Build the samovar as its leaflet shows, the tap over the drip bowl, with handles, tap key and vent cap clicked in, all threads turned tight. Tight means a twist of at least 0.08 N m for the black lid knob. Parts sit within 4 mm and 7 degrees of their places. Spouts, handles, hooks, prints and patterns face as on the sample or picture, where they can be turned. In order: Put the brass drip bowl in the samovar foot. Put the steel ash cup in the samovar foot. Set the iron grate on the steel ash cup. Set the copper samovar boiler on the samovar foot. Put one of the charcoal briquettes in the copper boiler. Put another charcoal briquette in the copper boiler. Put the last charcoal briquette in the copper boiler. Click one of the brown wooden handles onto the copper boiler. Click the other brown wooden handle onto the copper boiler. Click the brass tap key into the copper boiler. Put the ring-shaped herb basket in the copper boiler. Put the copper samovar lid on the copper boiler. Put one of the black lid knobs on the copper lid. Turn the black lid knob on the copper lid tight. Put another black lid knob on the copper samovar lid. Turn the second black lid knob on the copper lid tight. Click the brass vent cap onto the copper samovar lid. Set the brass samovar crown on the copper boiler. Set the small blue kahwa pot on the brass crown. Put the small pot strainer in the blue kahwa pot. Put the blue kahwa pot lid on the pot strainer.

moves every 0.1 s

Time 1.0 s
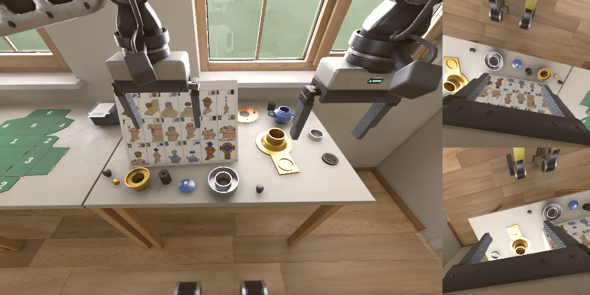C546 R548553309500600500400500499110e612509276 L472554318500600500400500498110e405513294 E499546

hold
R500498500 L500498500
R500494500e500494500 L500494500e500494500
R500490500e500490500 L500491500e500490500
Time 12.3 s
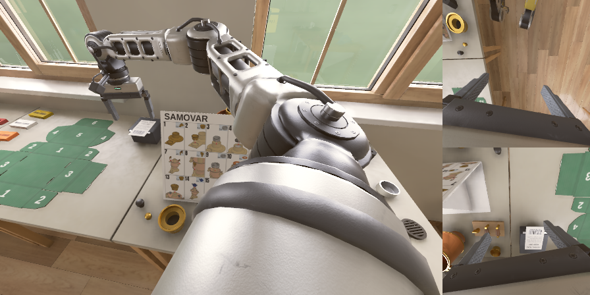C543 R424580372500600500400500493110e493523351 L408555243500600500459500409110e402513173 E435543

L501500501
R500500500
hold
hold
hold
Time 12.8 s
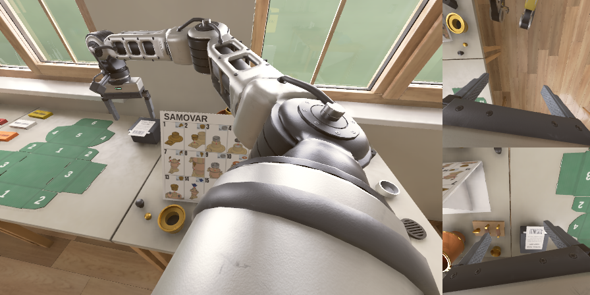C543 R424580373500600500400500493110e493523351 L408555243500600500459500409110e401513173 E434543

R503496500500502500500
R506490499499504500497
R511481500498508500500
R517473499498512500494
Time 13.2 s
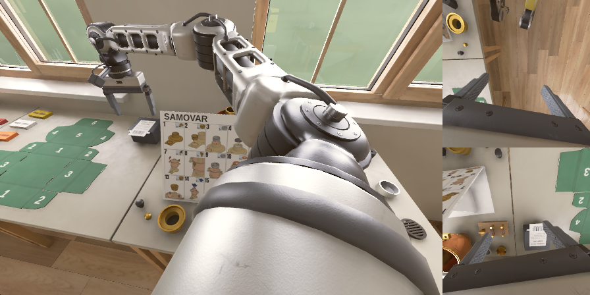C543 R428575372500600499400500502103e496521352 L408555243500600500459500409110e401513173 E434543

R523466499497517500500
R527465500496521501494
R531473502495525501500
R535483503495529501494
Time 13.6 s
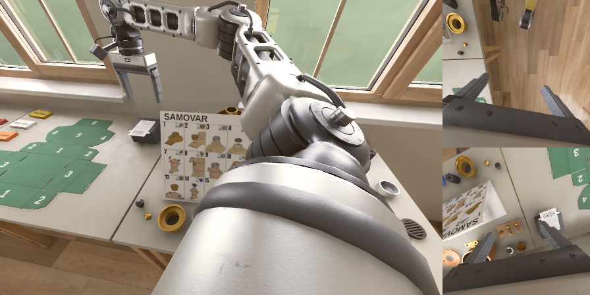C543 R440562373497600493406499535091e508518354 L408555243500600500459500409110e401513173 E434543

R535491505495532502500
R533496507495534503494
R529499510495535504500
R526501513495535504494
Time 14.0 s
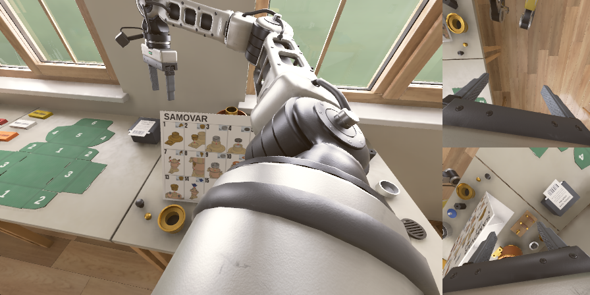C543 R454560376487599490435499576079e524521356 L408555243500600500459500409110e401513173 E434543

R523505516496534505500
R520511519497534505500
R517520522498534505500
R514528524498535506500
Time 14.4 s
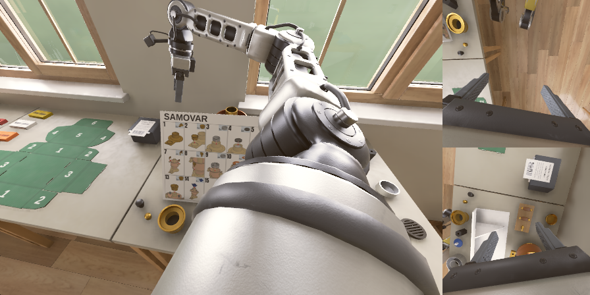C543 R462566385475597496482500598079e537527354 L408555243500600500459500409110e401513173 E434543

R511534526499535506500
R509536529500534506497
R505538532501534506500
R502541535502535506500
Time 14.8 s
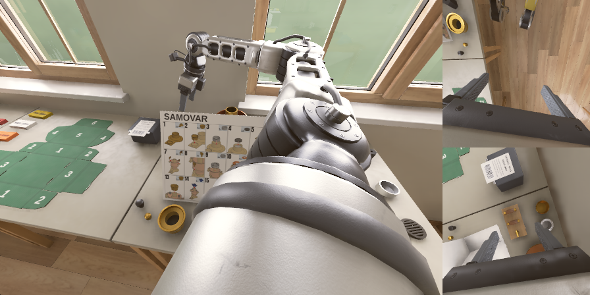C543 R465580396468594509527500596076e543531353 L408555243500600500459500409110e401513173 E434543

R499543537503535505500
R497545539504534505500
R494545540504533505500e471498507 Le500500499
R492543540505532504500
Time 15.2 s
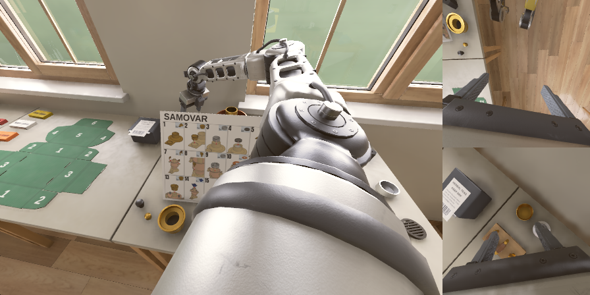C543 R464600412471591528571501571076e536531355 L408555243500600500459500409110e401513173 E434543

R491536538505528503500
R491534531504523502500
R492528523503517502500
R494523516503512501500
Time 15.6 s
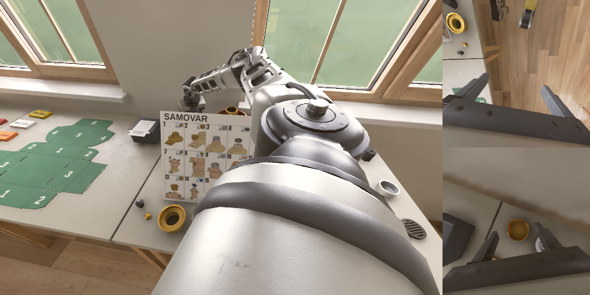C543 R461616427481588543592501540076e518535356 L408555243500600500459500409110e402513173 E434543

R496516509502507500500
R498510505501503500500
R499505502
hold
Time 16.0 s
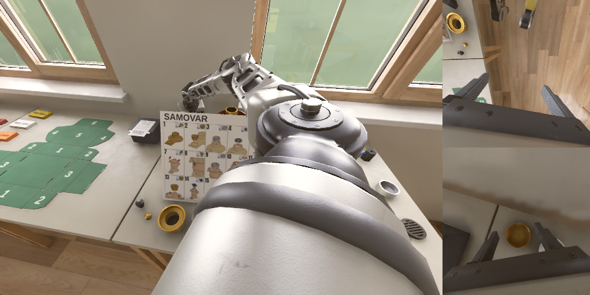C543 R460620429483588545593500535076e512539356 L408555243500600500459500409110e401513173 E434543

hold
hold
hold
R501505499
R501511498500500499500
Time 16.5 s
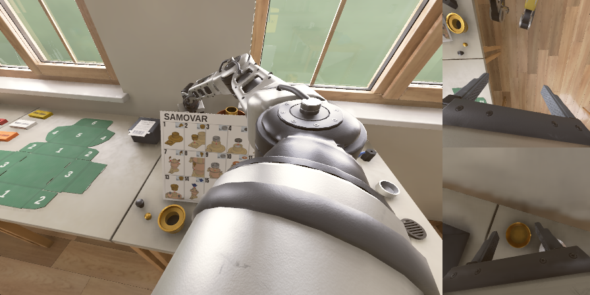C543 R460621429483588545593500536076e512539356 L408555243500600500459500409110e401513173 E434543

R500518498
R500520498
R500517499
R500511500
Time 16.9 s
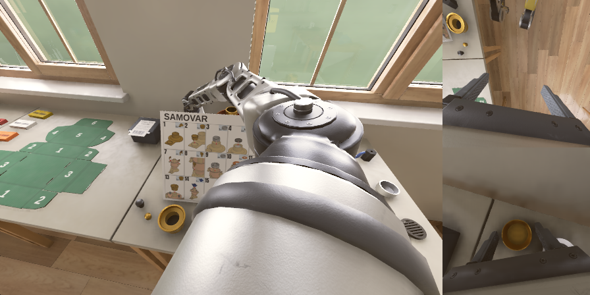C543 R460629428483588545593499536076e509544355 L408555243500600500459500409110e401513173 E434543

hold
R500502500
hold
R500500500500500500460
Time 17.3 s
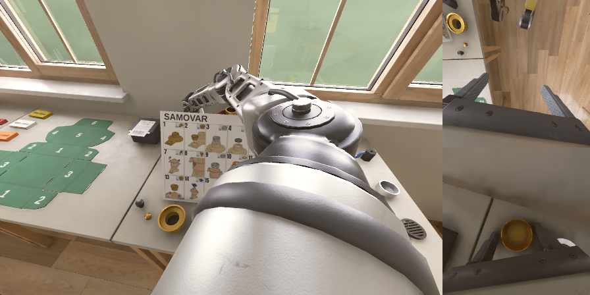C543 R460629428483588545593499536076e508545354 L408555243500600500459500409110e401513173 E434543

R500499500500500500460
R500500500500500500460
R501500500500500500490
R500500500500500500490
R500500500500500500490
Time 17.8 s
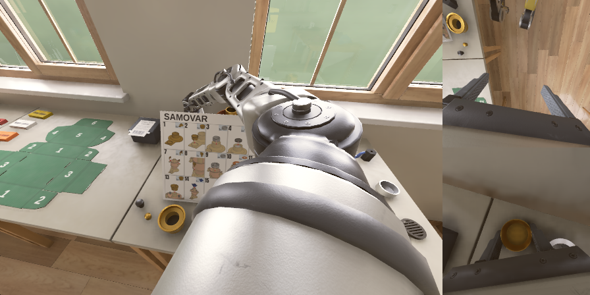C543 R460629428483588545593499536056e508545354 L408555243500600500459500409110e401513173 E434543

R500500500
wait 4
R500495500
R500488500
R501478498
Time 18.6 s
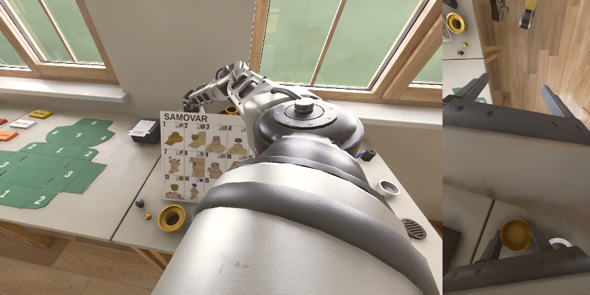C543 R460626428483588545593499536056e509543355 L408555243500600500459500409110e401513173 E434543

R502469495
R506461486
R509456477
R512454470
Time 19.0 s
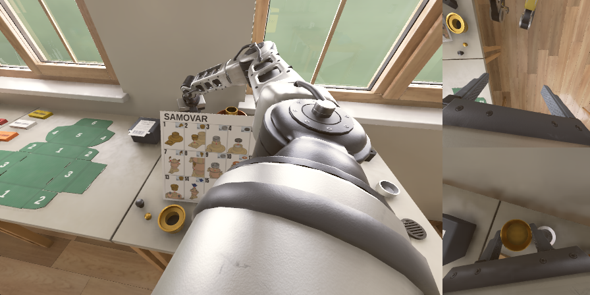C543 R463609421483588545593499536056e523533356 L408555243500600500459500409110e401513173 E434543

R513455467
R514455466499501500500
R514456466
R512461469
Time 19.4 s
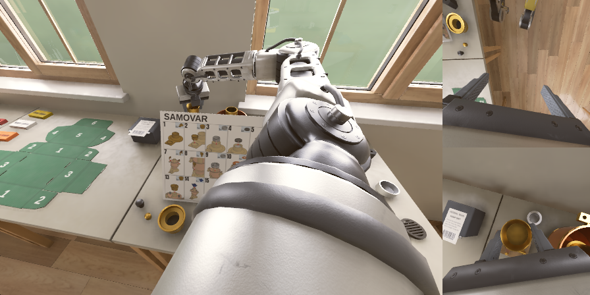C543 R469589406483588545594500535056e542531353 L408555243500600500459500409110e401513173 E434543

R510466473
R509472478
R507478483
R505486489
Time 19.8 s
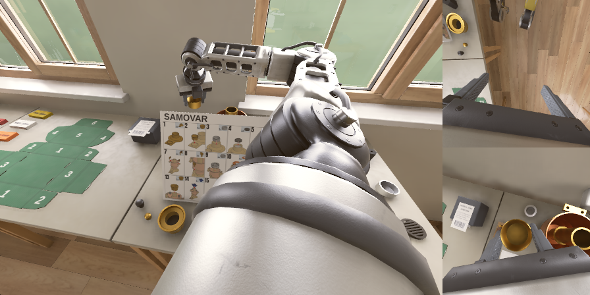C543 R472578397483588545594500535056e550533350 L408555243500600500459500409110e401513173 E434543

R503492493
hold
hold
hold
B500500497
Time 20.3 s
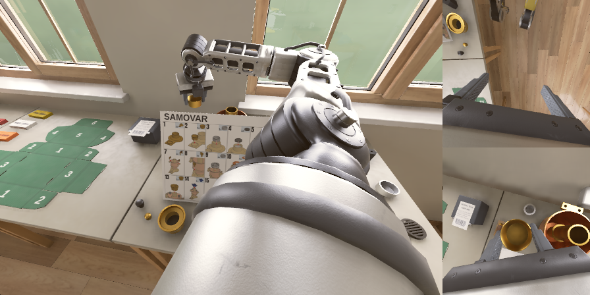C543 R473577396484588545594500535056e551534350 L408555243500600500459500409110e401513173 E434543

B500500489
R500499500 B500500476
R501500500 B500500464
L501500501 B500500453
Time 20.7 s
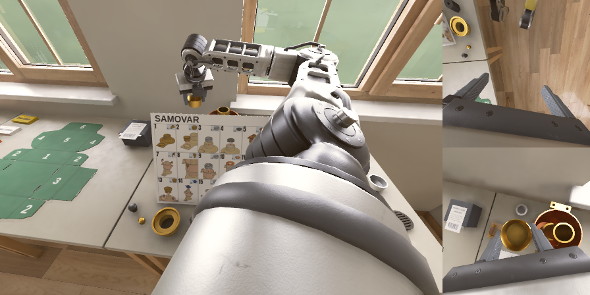C543 R473577396484588545594500535056e551533350 L408555243500600500459500409110e401513173 E435543

R501500500 B500500443
L500500501 B500500435
R501500500 B500500429
R501500500 B500500426
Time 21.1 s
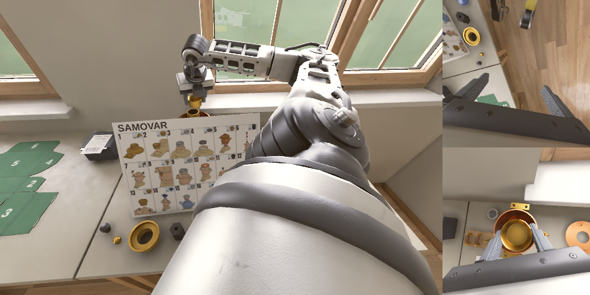C543 R473577396484588545594500535056e551534349 L408555244500600500459500409110e401513173 E434543

B500500424
B500500424
B500500426
B500500430
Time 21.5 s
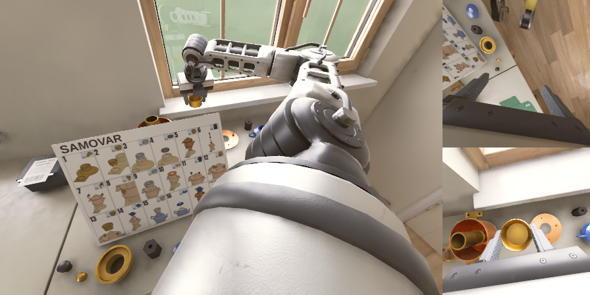C543 R474577396483588545594500535056e551534349 L408555244500600500459500409110e401513173 E434543

B500500437
B500500446
B500500455
R499499500 B500500466
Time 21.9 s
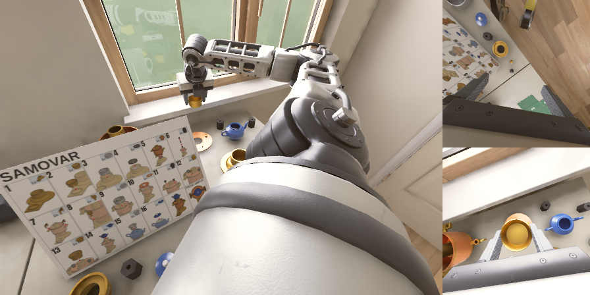C543 R474577396483588545594500535056e551534349 L408555244500600500459500409110e401513173 E434543

B500500478
L500500499
R498500499
hold
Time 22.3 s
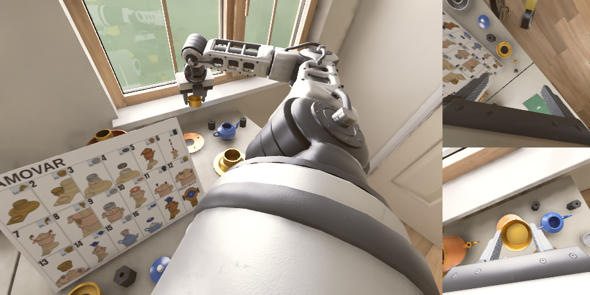C543 R473577396483588545594500535056e551534350 L408555243500600500459500409110e401513173 E434543

hold
L500500500
hold
hold
R500501497500497500500
